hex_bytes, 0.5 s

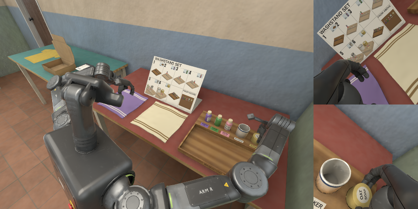R 525 640 494, 0 100 0, 58 0 81, 44, tips 14 15 125, 24 75 125, 6 73 125, -10 43 56, -22 42 51. L -195 539 742, 0 100 0, -70 0 -72, 57, tips 15 -11 124, 24 -83 125, 6 -83 126, -10 -40 66, -22 -39 59. Base. Camera 707, -1 64 77, 100 2 0

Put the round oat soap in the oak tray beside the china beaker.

8017FD8A9800800800B14800800800800800800800800800800800800800800800800800800800800800680800800800800800800800800800800800800800800800800800800
